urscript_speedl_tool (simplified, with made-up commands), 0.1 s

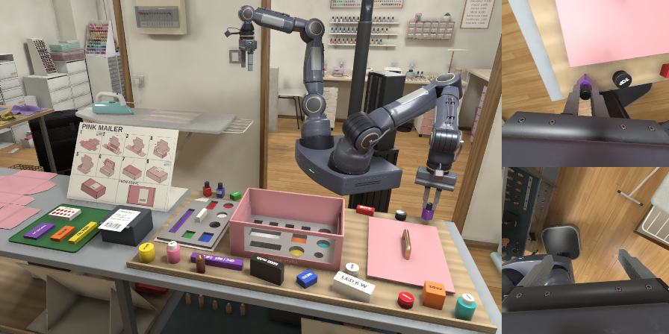R -19 221 1675, 0 100 0, -28 0 96, 110. L 586 573 1007, 0 100 0, -85 0 52, 17. Base. Camera 655, 0 40 92, 100 0 0

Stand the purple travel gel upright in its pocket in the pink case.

right: speedl(in_tool([0.000, 0.000, 0.000, 0.00, 0.00, 0.00]), a=5)
right: rq_move(0)
left: speedl(in_tool([0.117, 0.129, -0.099, 0.01, 0.00, 0.27]), a=5)
left: rq_move(254)
set_base([0.000, 0.000, 0.00])
